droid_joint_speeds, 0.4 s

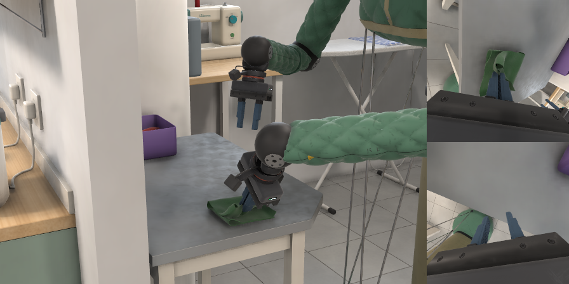R joints 3 39 -38 130 30 -88 7, 480 -143 93, 20 19 -96, 71 -70 1, 36. L joints 16 54 -42 104 80 -56 34, 627 281 39, 10 -58 -81, 14 -79 59, 3. Torso joints 891. Base. Camera 1019 1442 560, -25 -92 -30, -96 27 -2

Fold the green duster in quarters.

[0.00, 0.00, 0.00, 0.00, 0.00, 0.00, 0.00, 0.67, 0.00, 0.00, 0.00, 0.01, -0.01, 0.00, 0.01, 0.95, 0.000, 0.000, 0.000, 0.000]
